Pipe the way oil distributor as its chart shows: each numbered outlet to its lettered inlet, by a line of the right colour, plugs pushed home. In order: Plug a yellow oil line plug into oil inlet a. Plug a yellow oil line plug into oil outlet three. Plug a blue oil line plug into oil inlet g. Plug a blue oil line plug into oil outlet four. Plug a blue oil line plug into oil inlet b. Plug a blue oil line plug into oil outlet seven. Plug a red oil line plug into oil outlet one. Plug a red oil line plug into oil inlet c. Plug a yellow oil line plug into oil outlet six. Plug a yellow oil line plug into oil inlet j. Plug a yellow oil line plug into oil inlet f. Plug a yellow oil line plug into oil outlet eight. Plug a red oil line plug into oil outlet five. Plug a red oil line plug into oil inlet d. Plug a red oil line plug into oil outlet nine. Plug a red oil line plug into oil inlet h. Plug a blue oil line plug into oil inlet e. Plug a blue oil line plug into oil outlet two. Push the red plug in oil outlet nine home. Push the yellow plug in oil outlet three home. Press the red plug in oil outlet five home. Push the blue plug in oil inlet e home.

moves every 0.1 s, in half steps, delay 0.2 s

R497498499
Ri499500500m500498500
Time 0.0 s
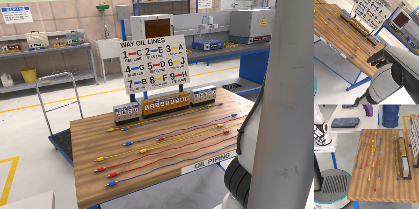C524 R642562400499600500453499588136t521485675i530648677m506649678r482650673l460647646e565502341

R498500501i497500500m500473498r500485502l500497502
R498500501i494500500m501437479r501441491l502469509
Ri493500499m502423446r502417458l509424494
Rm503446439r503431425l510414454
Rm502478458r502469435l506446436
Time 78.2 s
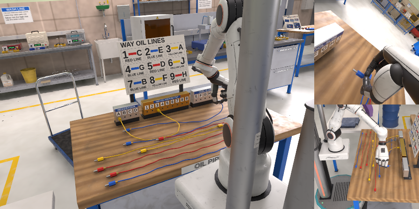C524 R583631529500600499591501541000t524557655i527575657m509564590r485561580l469559573e561510425

R485510536
R478516552501498497500
R472520565
R470518569
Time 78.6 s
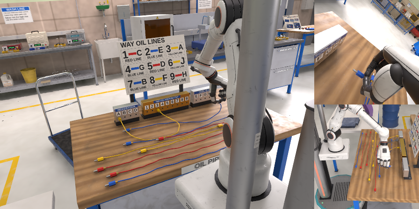C524 R581633535500600499591500541000t524557655i527575657m509564590r485561580l469559573e559514432

R478512552
R488506529
R494502513
hold
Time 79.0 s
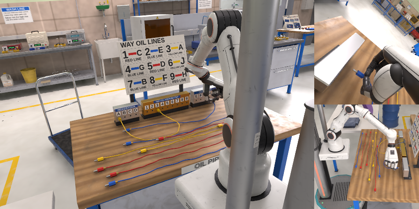C524 R575637548501600498591500542000t524557655i527575657m509564590r485561580l469559573e557521442

hold
R499498498
hold
hold
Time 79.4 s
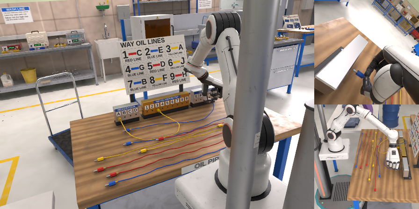C524 R575637550501600499591500542000t524557655i527575657m509564590r485561580l469559573e556522442

R501500502
R502502506
R499502513
R493498516
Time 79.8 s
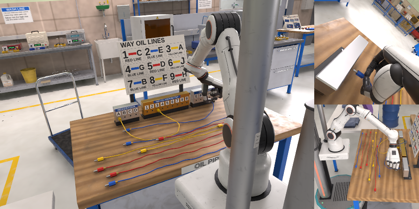C524 R575637550501600499591500542000t524557655i527575657m509564590r485561580l469559573e556522443

R493496511
R495498508
R498498504
hold
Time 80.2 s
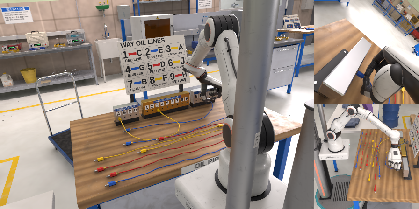C524 R573638553501600499591500542000t524557655i527575657m509564590r485561580l469559573e556524445

hold
R498496501
R496496505
R494496509
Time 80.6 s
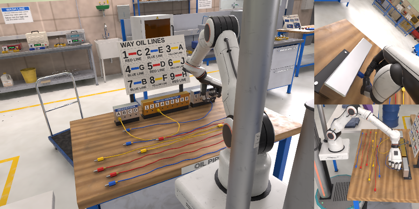C524 R573637554501600499591500542000t524557655i527575657m509564590r485561580l469559573e556525445

R493496511
R493496511
R492496514
R492496514
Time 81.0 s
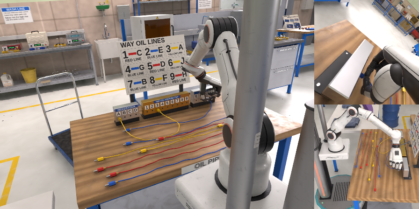C524 R572637556501600499591500542000t523557655i527576657m509564590r485561580l469559573e555526447

R495496510
R497496507
hold
hold
Rt503508495i501492495
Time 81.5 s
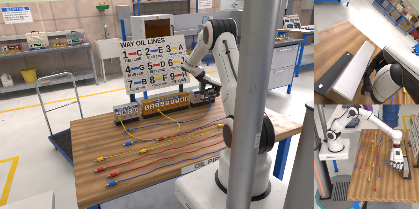C524 R572637557501600499591500542000t523557655i527576657m509564590r485561580l469559573e555527447

Rt502502497i500499497m500500503r500499502l501498503
Rt502495499i499506499m499498510r500497509l502495506
Rt502493500i499508500m499498513r501495509l501498506
R498496504500500500500t501493501i499507501r500498509l500499504
Ri499505501m500501506r500500506l500500502
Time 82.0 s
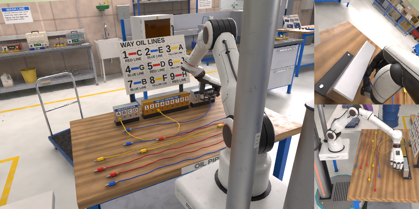C524 R571637557501600499591500542000t524553654i526581656m509561599r486557588l470555579e555527448

Rt500499500i500501500r500500503l500500502
Ri500499500r500501502l501500502
R501498494m500500501l501500503
R503498493
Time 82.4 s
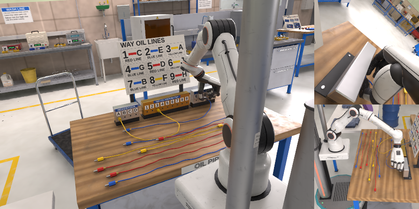C524 R571637558501600499591500542003t524549655i525585657m509562605r486557594l469556581e555527448

R505494485l500500502
R507486474
R503472456500494500500
R496454434501482502500
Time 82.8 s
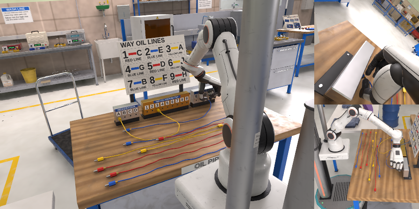C524 R572636555501600499591500542003t524549654i525585657m509562605r486557594l469556584e555525445

R471450424501474502500
R439464430499468503500
R413484441498464501500
R404494449498464501500
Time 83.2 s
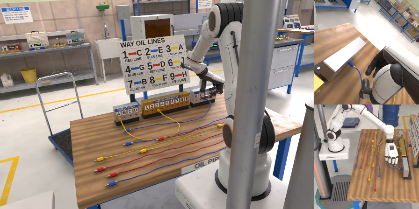C524 R566627540500600501581500558003t524549654i525585657m509562605r486557594l469556584e556512428

R400498454498464504500
R400500457498464504500
R396502459498464504500
R396504459498464504500
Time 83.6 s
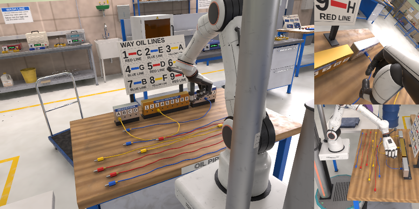C524 R544627530499600500563500578003t524549654i525585657m509562605r486557594l469556584e553508417

R396504459497464507500
R396502459497464507500
R399502460498462504500
R397502461498462504500
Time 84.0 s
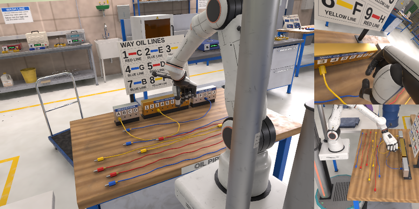C524 R521628521498600499539502592003t524549654i525585657m509562605r486557594l469556584e551506412

R396504459496464505500
R396504459496464505500
R397504461498464504500
R397504461498464504500
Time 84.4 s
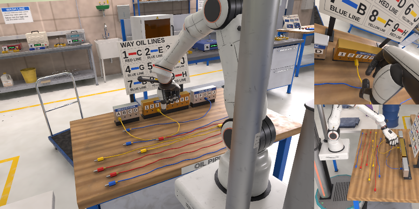C524 R499628513498600497512504599003t524549654i525585657m509562605r486557594l469556584e548506409

R396510462496462505500
R397516464496462505500
R405528465496464505500
R414542469498468504500
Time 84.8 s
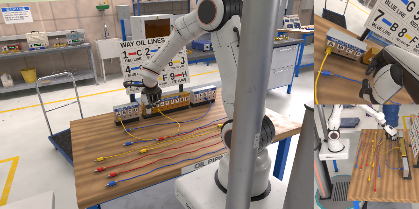C524 R476631504498600494485506599003t524549654i525585657m509562605r486557594l469556584e542507410

R435546479499476506500
R463540490499486506500
R483524496
R494508499499498503500
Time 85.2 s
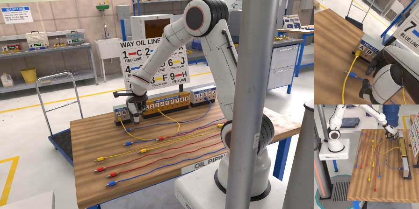C524 R462640500498600492467507594003t524549654i525585657m509562605r486557594l469556584e535511415

R500500500
R503498501
hold
hold
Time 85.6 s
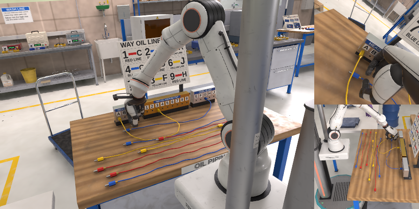C524 R461641499497600492466507594003t524549654i525585657m509562605r486557594l469556584e535512416

hold
R504498500
hold
R503498501
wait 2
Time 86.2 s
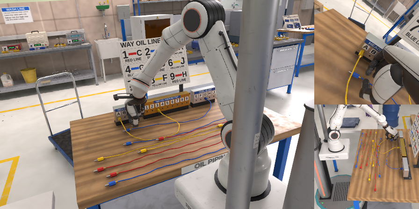C524 R461641500497600492466506594003t524549654i525585657m509562605r486557594l469556584e535511416

R498506497500498500500
R493514497500494500500
R491524496500492500500
R491530496500492500500
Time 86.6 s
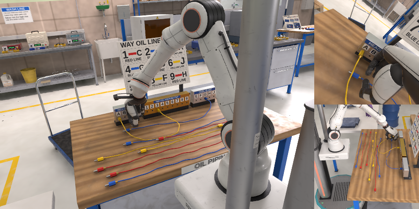C524 R461642499498600492464507593003t524549654i525585657m509562605r486557594l469556584e534512417

R496526498500494500500
R499518498
R502508499
R502504499
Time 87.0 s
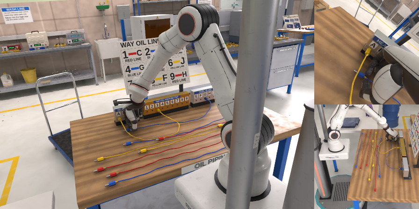C524 R459648499499600492460507591003t524549654i525584657m509562605r486557594l469556584e531515420

hold
hold
R503498498t500502500i500497500
R503494498t500505500i500495500
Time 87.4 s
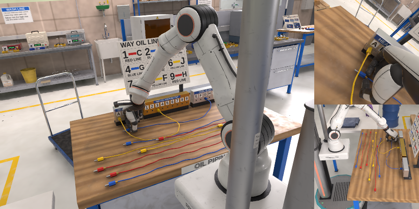C524 R459649499498600492460506591002t524549654i526583656m509562605r486557594l469556584e531515420

hold
Rt500504500i501495500
Rt500503500i501495500
Rt500503500i501495500
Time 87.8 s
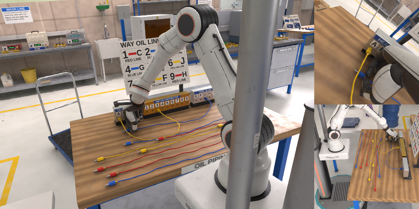C524 R459649499498600492460507591000t524554654i526580657m509562605r486557594l469556584e531514420

Rt500499499i500499499
Rt501504498i501495497m500500499r500500498l501500499
R506496501m500500496r500500496l501500497
R509496504m500500495r500500496l501501496
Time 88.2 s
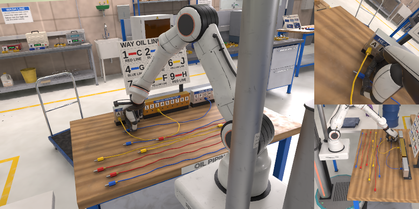C524 R459649499498600492460507591000t524554654i527577657m509562605r486557594l469556584e531514420

R518496505t500504498m500500495r500500496l501501496
R526494507m500500495r500500496l501501497
R527492509m500500496r500500496l500501497
R523494509m500500496r500501496l500501497
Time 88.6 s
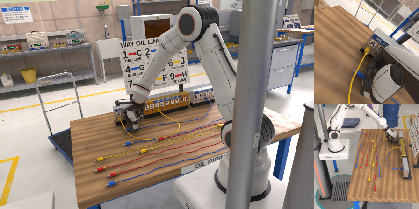C524 R461648500498600492460507591000t524555654i527575656m509562599r486557589l470557580e533514420

R512494504m500500496r500501496l500501497
R504488500
R502478499m500501497r499501496l500501497
R502468499
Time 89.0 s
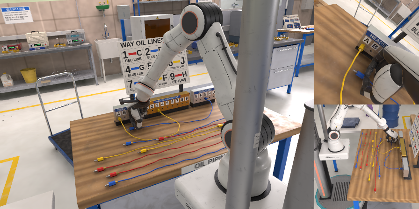C524 R465647502498600492460507591000t524555654i527575656m509562594r486558584l470558576e534513419

R502462499
R502464499m500501499r500502499
R502476499
hold
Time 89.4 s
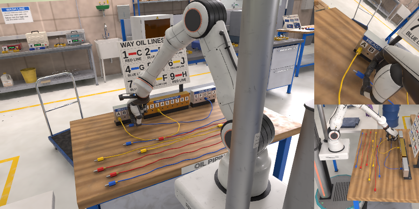C524 R465640502498600492460507591000t524555654i527575656m509563592r486559581l469559573e537511416

hold
R507496500500504500500
R513492499500510500500
R524490497500516500500
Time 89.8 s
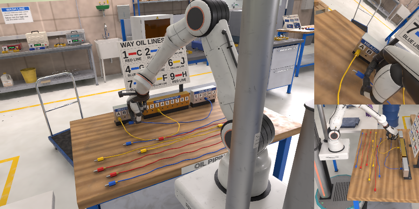C524 R465639502498600492460507591000t524556654i527575656m509564591r486560581l469559573e538510416

R530488495502524499500
R537486495502532499500t501504498i500496498m500500499
R542484495503536498500t501505498i500495498r500501499
R545484496502536496500t501506497m500500499l500500499
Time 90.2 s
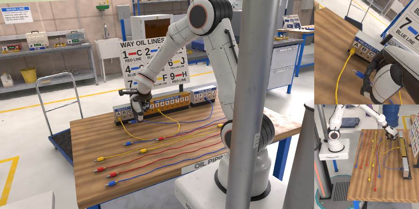C524 R470637501497600493475506597000t524556654i527575656m509564591r486560581l469559573e540508412

R543486497502538496500t501507497i501494497m500500499
R545488496502538496500t501508496i501493496r499500499
R545488496501538494500t501509496
R545488496500538496500
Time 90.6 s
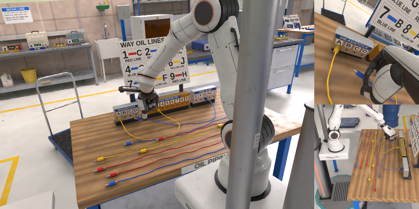C524 R479634501496600495503505600000t524555655i527575656m509564590r486561580l469559572e542507408

R543490497500538496500
R545492496500538496500
R545492496500536496500
R545494496501538494500
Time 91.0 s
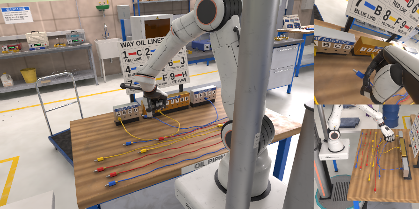C524 R489631500497600497532504595000t524556655i526575656m509564589r485561580l468559572e543506407

R545496496501538494500
R545498496500538496500
R545498496498538497500i502492496
R545498496497538495500
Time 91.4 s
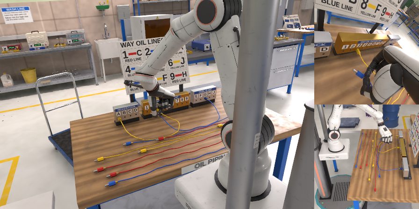C524 R499630500498600499558502581000t524556655i526575656m509564589r485561580l468559572e542507408

R546498497498538494500
R546500497500538496500
R546502497498536497500
R540504496498532497500
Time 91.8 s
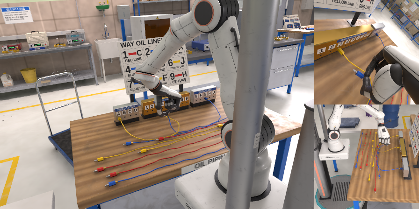C524 R508630499500600499579501561000t524556655i527575657m509564589r485561580l468559572e541508411

R534502498498528497500
R525502498498520497500
R518502498499512498500
Rt501508496l501501500
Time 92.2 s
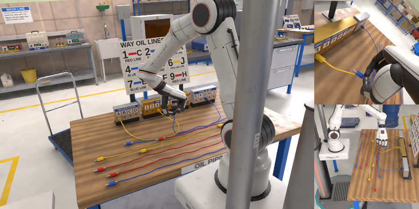C524 R516630499500600497591501541000t524556655i527575657m509564589r485561580l468559572e541509414

R503498498499502498500t501505498i500495498m500500499r500501499
R502498499499500498500t501504498i500496498
Rm500500501r501500500l501500501
R500498500t501505498r500499501
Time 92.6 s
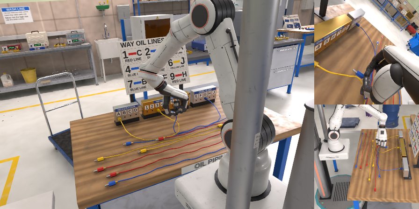C524 R518631498501600497593500537000t524555655i527574657m509564589r485561579l469560572e540509415

R497502507
R493506519
R485510540501496502500
R475514558
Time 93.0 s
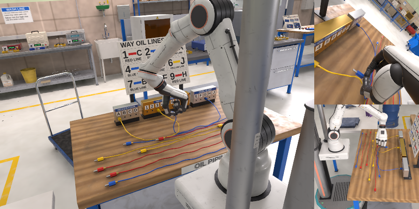C524 R517631500501600497593500538000t525556655i527575657m509564590r486561580l469559573e539510417

R469520571501496502500
R468522577503494501500t501506497i501495497r500500499
R476516560t501507497i501494497m500500499r500501499
R486506535t501508496i501493496l500500499
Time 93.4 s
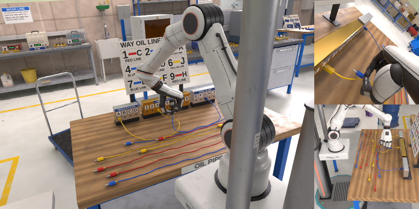C524 R511635514501600497592500540000t525556655i527575657m509564590r486561581l469559573e533518428

R495500515t501509496i501492496
R499500506t501510495i502491495
Rt501509496i501492496
Rt501506497i501495497r500500499
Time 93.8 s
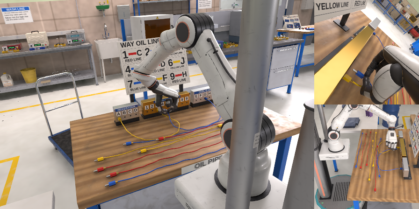C524 R508637521501600497591500541000t524556655i526575657m509564589r486561580l468559572e531521431

Rt501505498i501496498
Rt501505497m500500501r499500500l501500501
R503498501r500500501
R502498503
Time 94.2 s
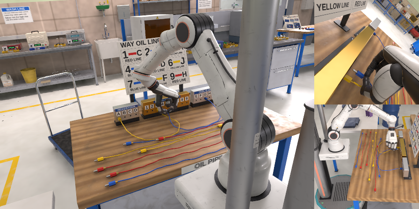C524 R508637521501600498591500542000t524556655i527575657m509564589r486561579l468559572e531521431

R500500507
R495500515
R493500519
R495500515
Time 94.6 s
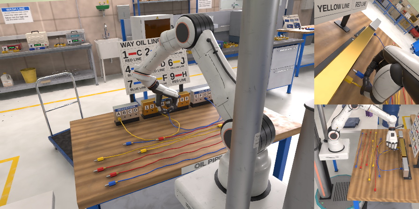C524 R508637522501600498591500542000t525556655i527575657m509564590r486561580l469559573e530522432

R497498511
Ri501495497
Rt502507497i501494497
Rt502508496i501493496r499500499
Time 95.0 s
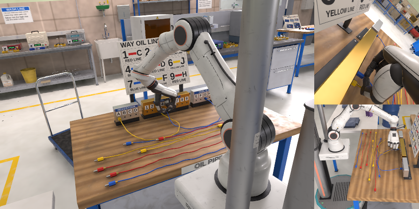C524 R507637525501600498591500541000t524556655i527575657m509564590r486561580l469559573e529523434

Rt502509496i501492496m500500499
Rt502510495i501491495l500500499
R502496496500500500500i502491495r500500499
R505496490497500499500
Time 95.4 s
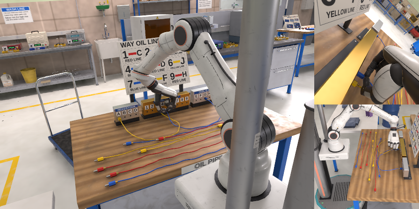C524 R506637525501600498591500541000t523556655i526575657m509564589r485561580l469559573e529523434

R510496482496500498500t502509495i502492495
R511496479496500498500t502506496i501495497
R508496483t501505497
R504498491i500496498m500500501l501500501
